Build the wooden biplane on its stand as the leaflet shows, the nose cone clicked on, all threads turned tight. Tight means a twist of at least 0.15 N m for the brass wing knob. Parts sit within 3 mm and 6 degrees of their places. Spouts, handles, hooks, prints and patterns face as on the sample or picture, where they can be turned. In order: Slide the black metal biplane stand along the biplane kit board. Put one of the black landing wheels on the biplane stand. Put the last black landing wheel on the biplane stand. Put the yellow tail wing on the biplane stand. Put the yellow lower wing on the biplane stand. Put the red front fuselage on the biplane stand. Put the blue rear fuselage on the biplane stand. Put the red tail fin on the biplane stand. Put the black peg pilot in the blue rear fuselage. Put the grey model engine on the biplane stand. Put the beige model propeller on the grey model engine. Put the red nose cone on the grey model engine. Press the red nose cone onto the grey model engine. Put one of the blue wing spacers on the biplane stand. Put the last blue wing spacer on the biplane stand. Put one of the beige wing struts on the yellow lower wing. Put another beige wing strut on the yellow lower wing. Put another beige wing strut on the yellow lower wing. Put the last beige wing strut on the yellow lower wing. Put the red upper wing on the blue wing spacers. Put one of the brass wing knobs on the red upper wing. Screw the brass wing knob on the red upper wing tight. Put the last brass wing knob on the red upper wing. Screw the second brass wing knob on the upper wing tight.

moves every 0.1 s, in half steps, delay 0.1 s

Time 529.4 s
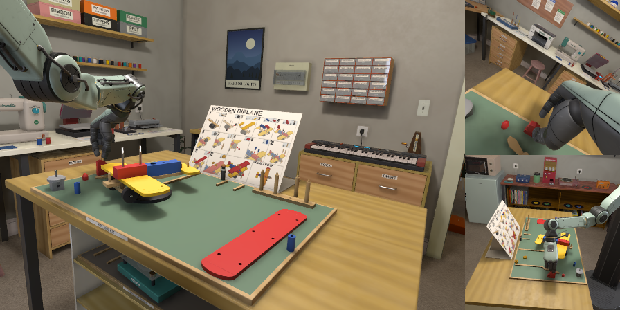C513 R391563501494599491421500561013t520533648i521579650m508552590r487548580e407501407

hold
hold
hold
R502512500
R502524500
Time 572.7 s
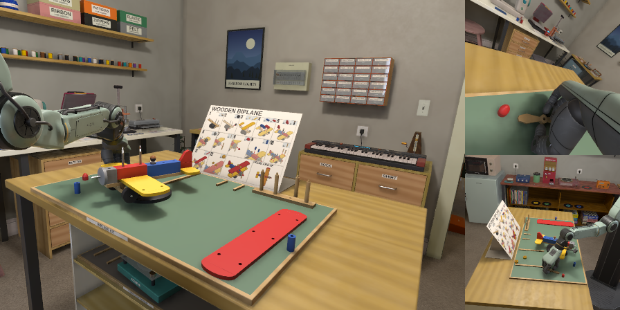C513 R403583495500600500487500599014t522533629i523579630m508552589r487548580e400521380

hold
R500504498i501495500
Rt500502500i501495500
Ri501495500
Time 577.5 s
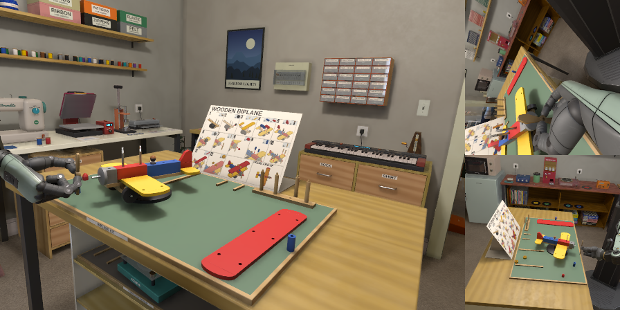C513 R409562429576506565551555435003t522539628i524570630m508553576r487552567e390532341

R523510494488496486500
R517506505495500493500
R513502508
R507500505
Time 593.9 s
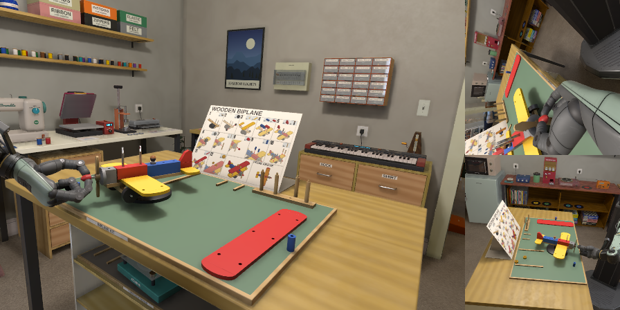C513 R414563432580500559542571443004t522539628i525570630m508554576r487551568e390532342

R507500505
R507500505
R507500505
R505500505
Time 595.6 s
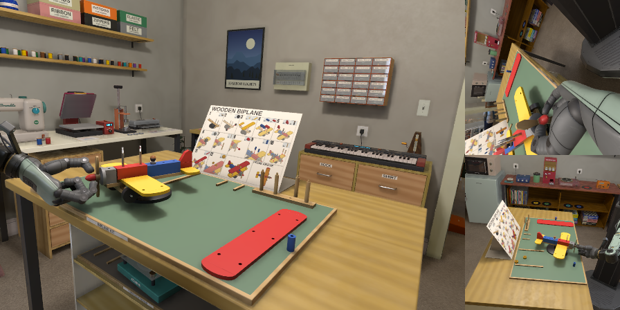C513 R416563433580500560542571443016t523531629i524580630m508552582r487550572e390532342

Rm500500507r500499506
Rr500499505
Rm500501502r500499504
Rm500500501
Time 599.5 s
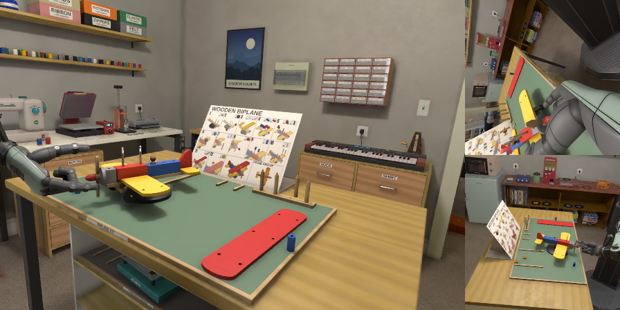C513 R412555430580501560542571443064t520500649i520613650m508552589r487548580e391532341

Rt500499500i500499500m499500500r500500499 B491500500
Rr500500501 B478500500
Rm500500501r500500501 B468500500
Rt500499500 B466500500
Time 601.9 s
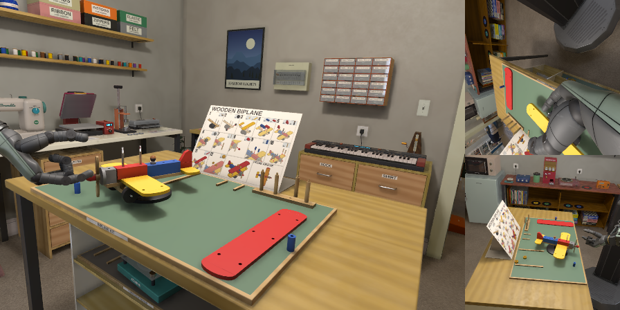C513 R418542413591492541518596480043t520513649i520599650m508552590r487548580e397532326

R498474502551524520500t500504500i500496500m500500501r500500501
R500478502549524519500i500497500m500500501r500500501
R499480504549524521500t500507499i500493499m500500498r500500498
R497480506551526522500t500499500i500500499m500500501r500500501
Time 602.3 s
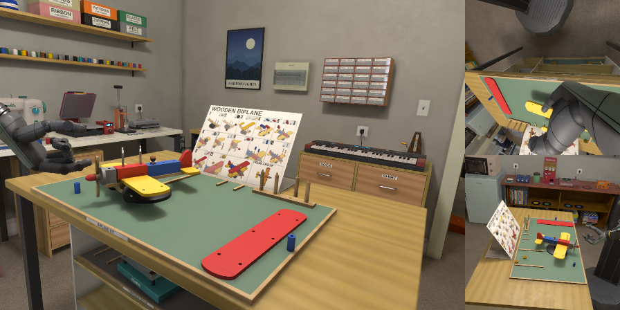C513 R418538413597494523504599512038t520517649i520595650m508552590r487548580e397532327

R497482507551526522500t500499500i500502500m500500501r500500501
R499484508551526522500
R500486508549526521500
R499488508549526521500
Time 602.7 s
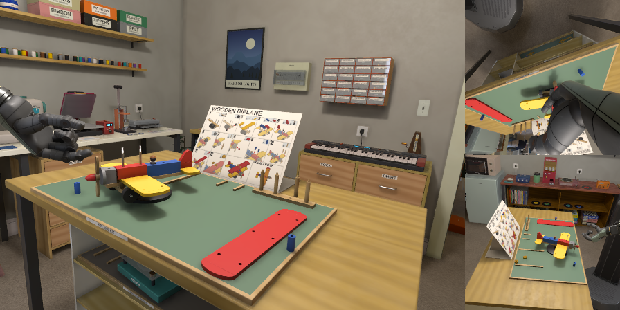C513 R417534414600508500493584554037t520518649i520594650m508553590r487548580e396532329

R498490510549526523500
R500490510549528523500
R500492510549528523500
R500494510549526523500
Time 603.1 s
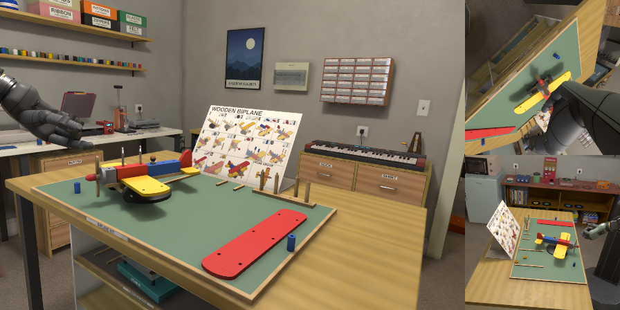C513 R417533415596525487495561579037t520518649i520594650m508553590r487548580e396532330

R502498511549526523500
R502500511550526524500
R500502512550526524500
R500504512548526525500
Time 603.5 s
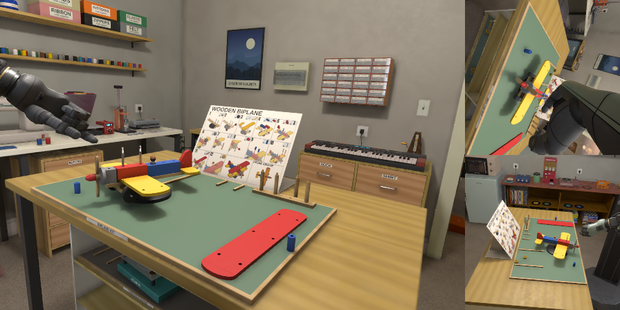C513 R417533418584552483507521597037t520518649i520594650m508553590r487548580e397532327

R502506513548524525500
R502510513548524525500
R501514514548524525500
R501516514548524525500
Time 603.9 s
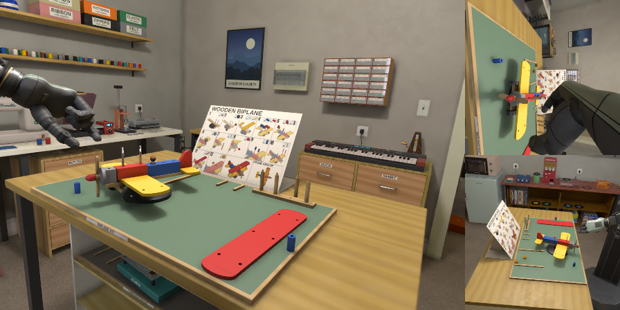C513 R416536421569572491525488596037t520518649i520594650m508553590r487548580e399532323

R501520514548522525500
R501522516548520525500
R501528516548520525500
R501532518546520525500
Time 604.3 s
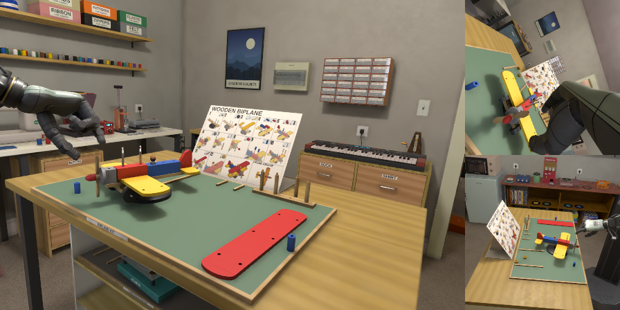C513 R416541425553584510546462580037t520518649i520594650m508553590r487548580e402532316

R499536518544518525500
R499536516537512519500
R500532512528508513500
R499526506517506509500
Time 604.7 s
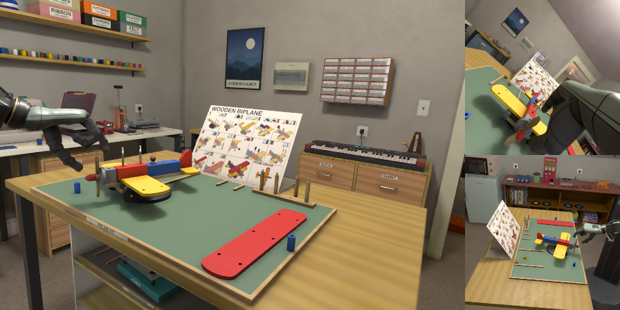C513 R415549430541586530561449560037t520518649i520594650m508553590r487548580e403532311

R500520502507504503500
R500514502
R500510502
R500504500
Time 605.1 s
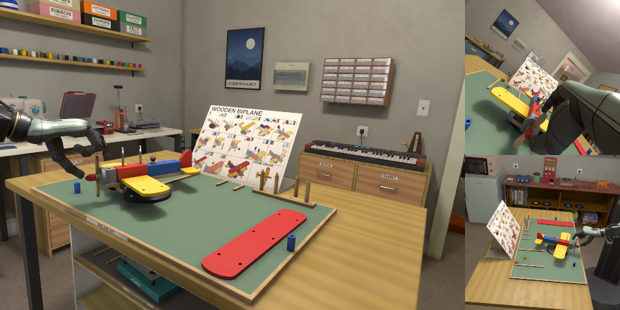C513 R415553431540585534564448556037t520518649i520594650m508553590r487548580e404532311

hold
R500500500
hold
hold
R497510504
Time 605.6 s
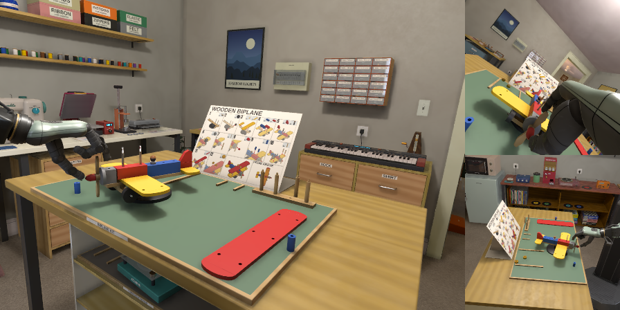C513 R415553431540585534564448556037t520518649i520594650m508553590r487548580e404532311

R493520507502498502500
R495524505
R498522500500500500500
R496516497
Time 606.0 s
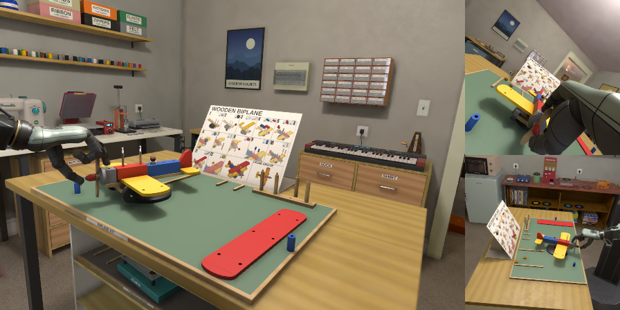C513 R414558432539585535564448556037t520518649i520594650m508553590r487548580e404532311

R495508495
R497504495
hold
hold
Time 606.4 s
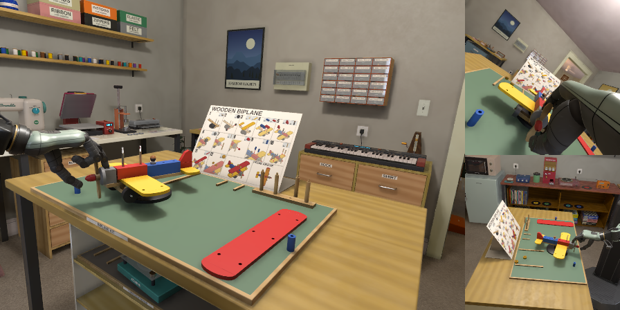C513 R413559431539585535564448556038t520518649i520597650m508553590r487548580e404532310

hold
Rt500502500i500499500
Rt500505500i499500500
hold
Rt500504500i500499500
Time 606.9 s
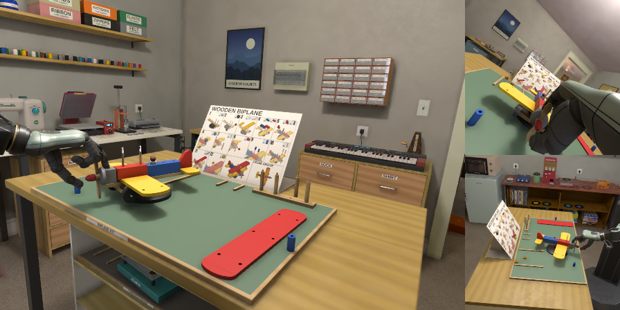C513 R413559431539585535564448556034t520521649i519597650m508553590r487548580e404532310

Rt500504500i501500500
hold
Rt500503500
Rt500503500
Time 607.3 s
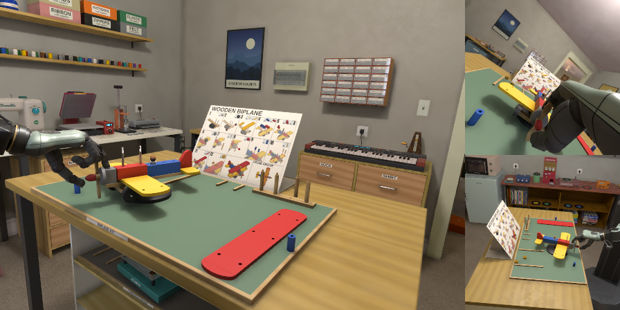C513 R414559431539585535564448556031t520525649i520598650m508553590r487548580e404532310

Rt500503500
Rt500503500
Rt500503500
Rt500503500
Rt500503500
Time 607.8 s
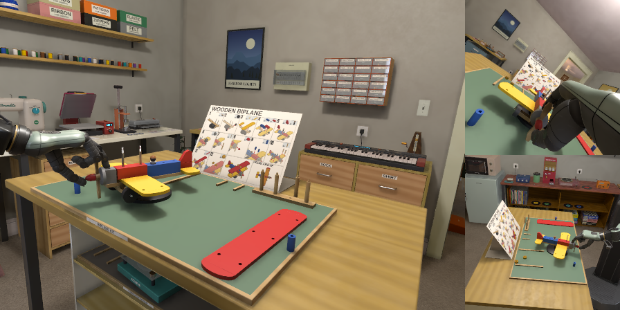C513 R413559431539585535564448556027t520529649i520598650m508553590r487548580e404532310

Rt500501500i500497500
Rt500507498i500491499m500500497r500500498
Rt501514496i501483498m500499496r500500496
Rt501518495i502480498m500500496
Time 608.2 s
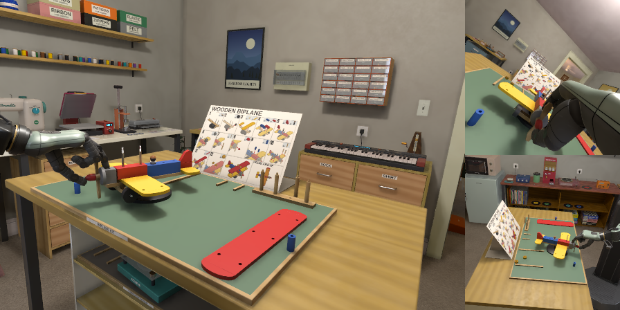C513 R413559431539585535564448556024t520531648i519596650m508552587r487548578e404532310

Rm500500496r500500496
Rt501518495i502479497m500500496r500500497
Rm500500496r500500497
Rm500500496r500501497
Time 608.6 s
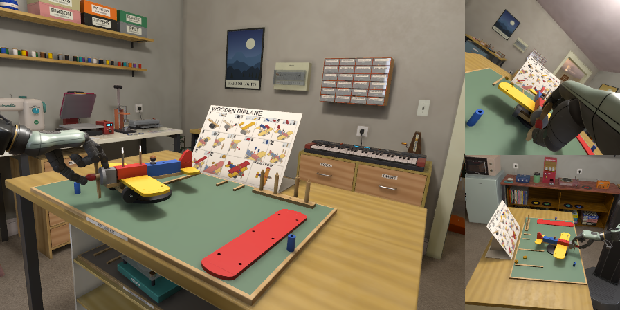C513 R414559431539585535564448556023t520532648i519596650m508552582r487548573e404532310

Ri503479497m500500496r500501497
Rm500500496r500501497
Rm500501497r500501497
hold
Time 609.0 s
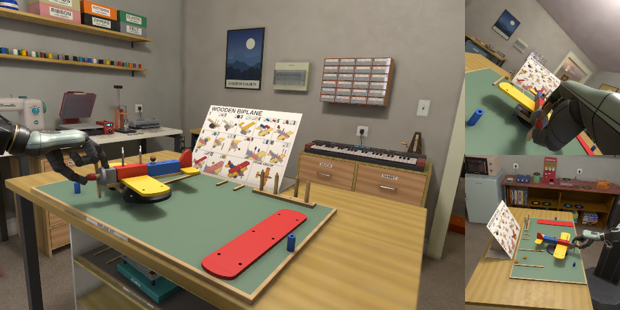C513 R414559431539585535564448556023t520532648i520596650m508553577r487550569e404532310

Rm500501499r500501498
Rr500502499
hold
hold
hold
hold
hold
hold
Rt501517496
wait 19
Rt502521494i503476496
Rt502525492i503472494
Rt502526492i503471494
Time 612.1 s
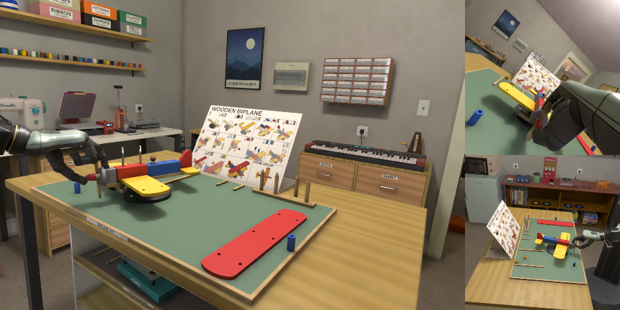C513 R414559431539585535564448556023t520532648i520595650m508554576r487552567e404532310

Ri503471494
hold
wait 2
Rt503530490i505466492
Rt504535487i506461490
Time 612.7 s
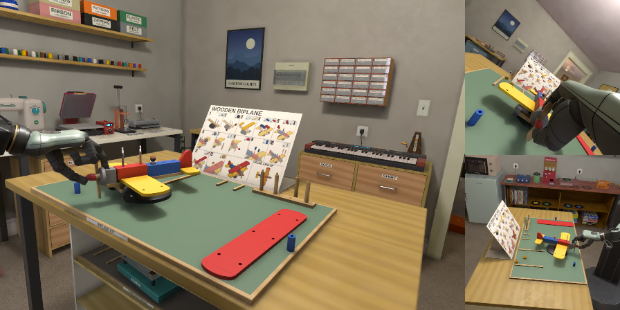C513 R414559431539585535564447556023t520532648i519595650m508554576r487552567e404532310

Rt504536487
Ri505460489
R498502502i504460489
hold
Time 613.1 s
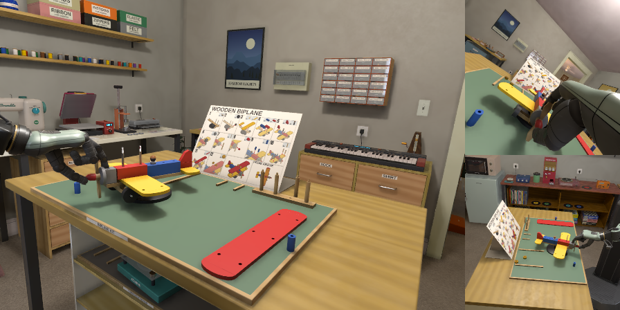C513 R413559431539585535564447556022t520533648i521595650m508554576r487552567e404532310

hold
R504502503
R507502505
Rt504536486
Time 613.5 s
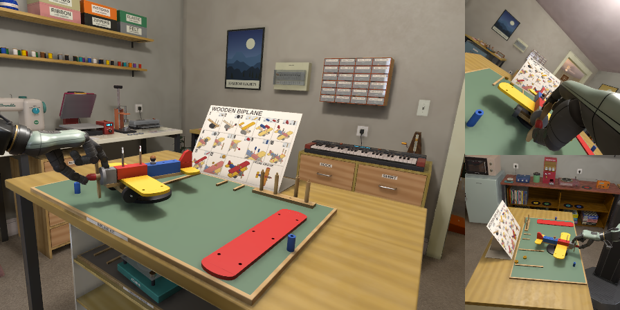C513 R414559431539585535564447556023t520532648i520594650m508554576r487552567e404532310

hold
hold
hold
R505504505
R507506507
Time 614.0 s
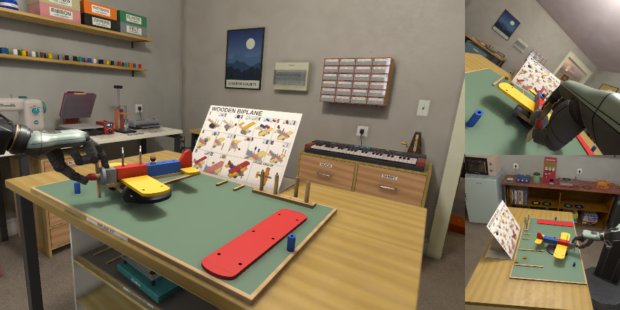C513 R414559431539585535564448556023t519532648i520594650m508554576r487552567e404532310

R507508507
R507508507t505537486i505462490
hold
hold
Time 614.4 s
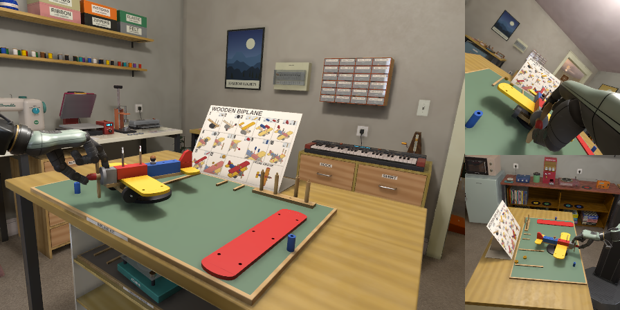C513 R414559432540585535564447556023t519531648i520593650m508554576r487552567e404532311

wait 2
R506504501t503526492i503475495
R505502497t501506499i501494500
Rt500499500i499500500
Ri500501500
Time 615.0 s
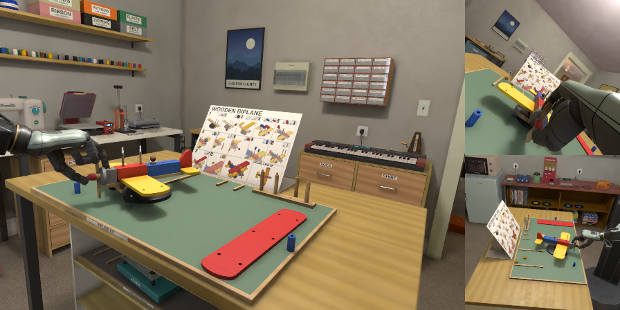C513 R414559431539585535564447556025t519530649i520594650m508554576r487552567e404532310

Rt500500499
Ri500501500
R502498500t500498500i500503500
R500496500t500492500i500506500m500499505r500498504
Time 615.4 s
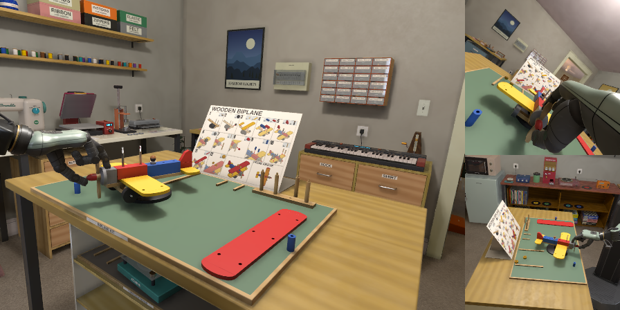C513 R415559431539585535564448556028t519528648i520597650m508554576r487552567e404532310

R500490500t500487500i499506500m500498508r500497508
R500484500t500491500i499502500m500498509r500497508
R500482500t500496500i500498500m500500507r500499506
R500482500i500497500m500501505r500499504
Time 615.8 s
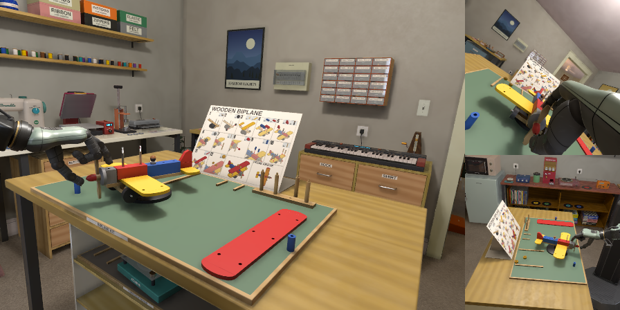C513 R415556431539585535564448556040t519517648i519601650m508551586r487549576e404532310

R500484500i500497500m500501503r500500503
R500490500i500497500
R500496500i500497500m500500501r500500501
Ri500497500
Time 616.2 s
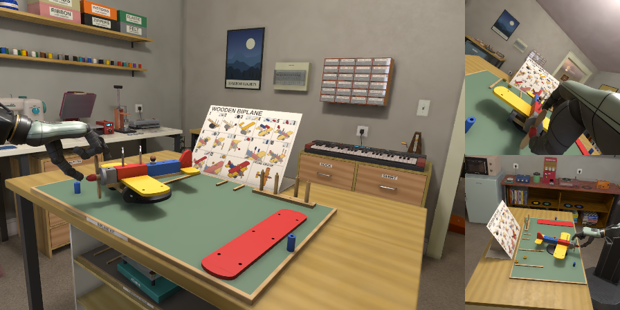C513 R415554431539585535564448556039t519517648i519597650m508552589r487548579e404532310

hold
hold
R500488500t500501500i500498500
R498472502t500505500i500495500
R492454509504500501500t500508500i500492500
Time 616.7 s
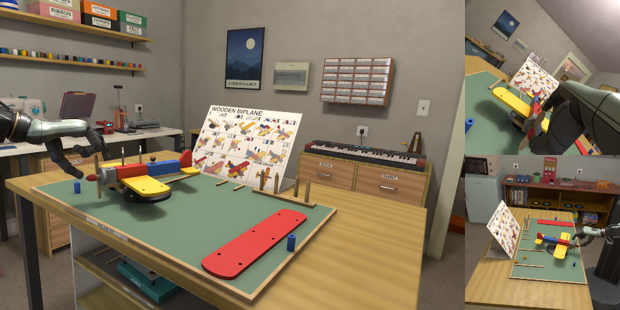C513 R415552431539585535564448556037t519517648i519594650m508552589r487548580e404532310

R485448515505502505500t501510500i501490500
R469468533505508515500t501510500i501490500
R456496549501512525500i500495500
R455520553496514532500t500501500i500497500
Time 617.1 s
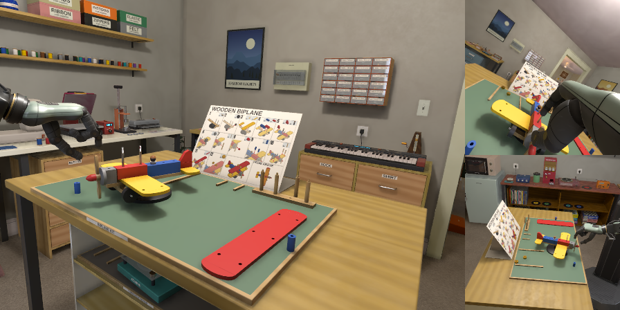C513 R408544438531588536573453551018t520530648i520582650m508552589r487548580e400532322

R458534549491516535500t500502500
R463540544487516534500t500505499i501492498m500500499r500500499
R466544538485516534500t500499500i500499500m500500501r500500501
R469548537484514532500t500499500i499500500m500500501r500500501
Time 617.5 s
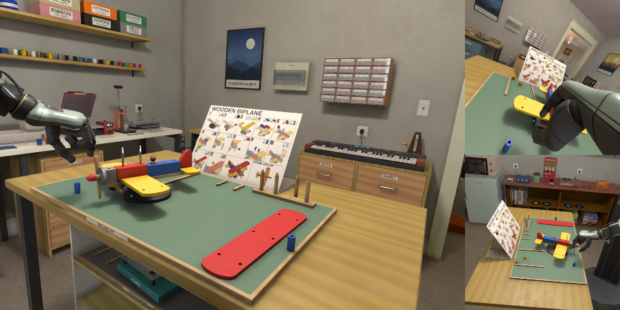C513 R398553448511596525588479543013t520533648i521578649m508552589r487548579e394530338

R473550534482514529500t501509498i501492498m500500498r500500498
R481550525486512522500t500499501i500501501m500501500r500500499
R487544516489508514500t500501500i500499500
R495532505t499496501i499506501m500500501r500500501
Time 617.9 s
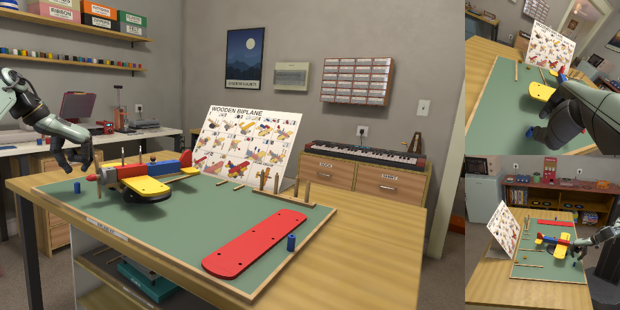C513 R393564453497599515593497537012t520534648i521577650m508553589r487548579e392528348

R498520502499500504500r500500501
R500514500
R500508500
R500504500
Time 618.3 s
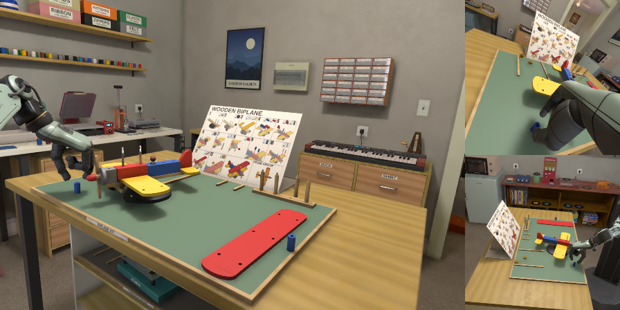C513 R393568453494599514593500536015t520532648i520581650m508553589r487548580e392528349

hold
hold
R500508500
R500518500
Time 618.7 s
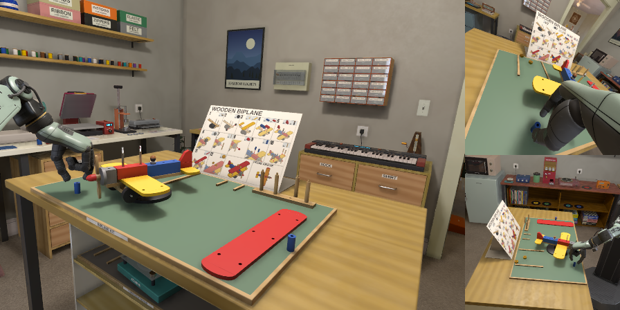C513 R393569453494599514593500536015t520532648i520581650m508553589r487548580e392528349

R500524500498500498500
R500526500
R500522500
R500518498
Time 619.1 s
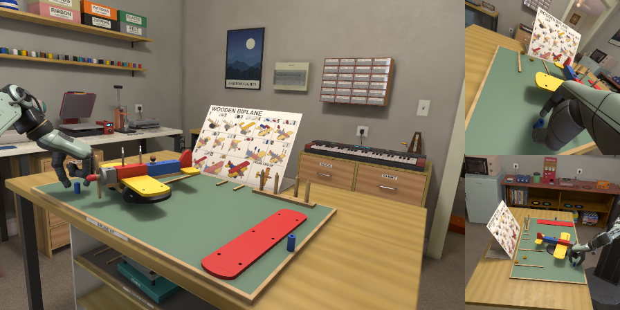C513 R393574453495599513593499536015t520532648i520581650m508553589r487548580e392528349

R500510500
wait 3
Rt500503500i500498500
Rt500504500i500496500
Rt500504500
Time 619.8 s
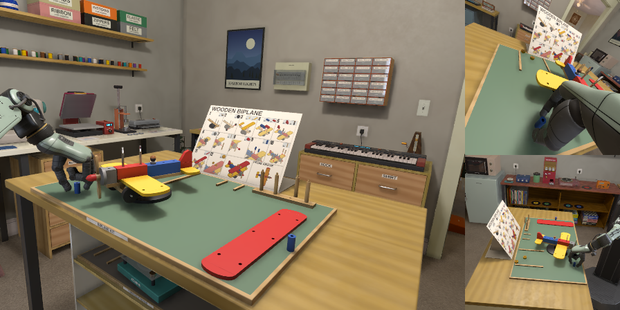C513 R393576453495599513593499536013t520534648i520580650m508552589r487548580e392528348

Rt500504500i501496500
Ri501496500
Rt499503500i500496500
Rt500503500i500496500
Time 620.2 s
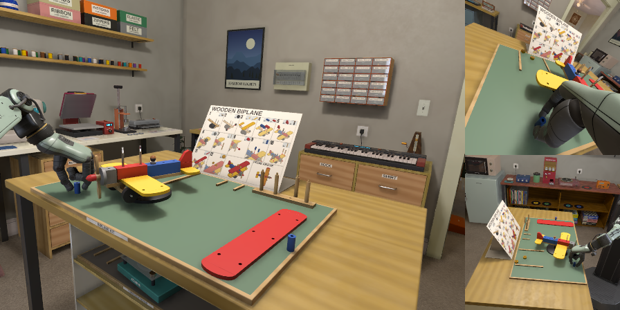C513 R393576453495599513593499536006t520538648i521575650m508552589r487548580e392528348

Rt500503500i500496500
Rt500504500i500496500
Rt500501500i500499500
Rt501505498i501495498m500500498r500500498
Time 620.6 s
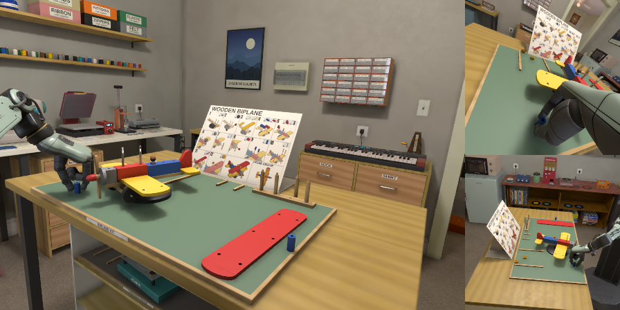C513 R393576453495599513593499536003t519540649i521572651m508552589r487548580e392528348

Rt501509497i502491497m500500496r500500496
Rt501510497i502490497
Rt501510497i501490497m500500496r500500496
Rm500500496r500500497
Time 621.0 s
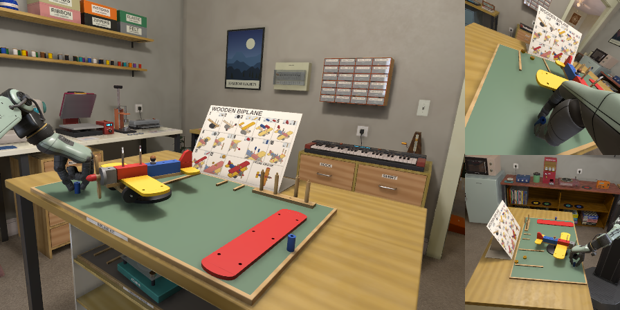C513 R393576453495599513593499536001t519541648i522570650m508552585r487548576e392528348

Rt502510497m500500496r500500497
Rm500500496r500501497
R500492500
R500480500m500500496r500501497
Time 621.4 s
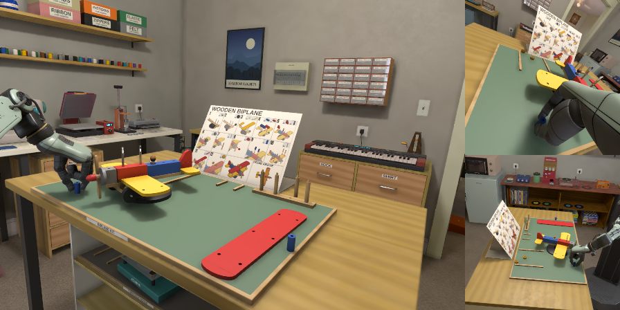C513 R393576453495599513593500536001t519542648i521570650m508553580r487549572e392528348

R504464499
R513444496500502500500m500501497r500501497
R526428493500504500500
R543418490500506500500
